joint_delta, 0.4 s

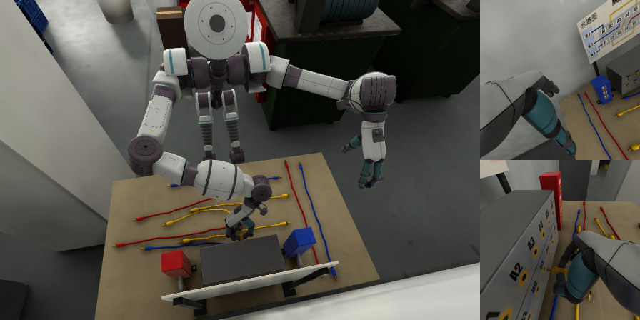R joints 123 18 -106 94 -118 101 5, 814 -17 67, 53 9 -84, -9 -98 -17, 3, tips 24 38 134, 28 67 136, 9 55 79. L joints 114 60 -46 102 71 -98 33, 736 384 416, 0 0 -100, -100 0 0, 119, tips 22 14 152, 30 -130 154, 6 -130 154. Torso joints 388. Base. Camera 1073 -98 1069, -54 13 -83, 19 98 3

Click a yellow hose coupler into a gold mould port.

R499497499488494494494497t503523489i504480487m500500500 B500500500
